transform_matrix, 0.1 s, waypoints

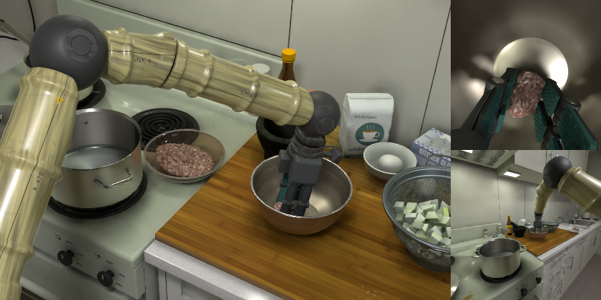R 788 -412 48, -7 12 -99, -87 -50 0, 32. Camera -198 -758 964, 71 36 -60, 47 -88 2
matrix: 0.493 -0.868 -0.067 0.788 -0.860 -0.497 0.117 -0.412 -0.135 0.000 -0.991 0.048; gripper: 0.032

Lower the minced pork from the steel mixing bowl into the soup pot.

matrix: 0.493 -0.868 -0.067 0.788 -0.860 -0.497 0.117 -0.412 -0.134 0.000 -0.991 0.078; gripper: 0.027
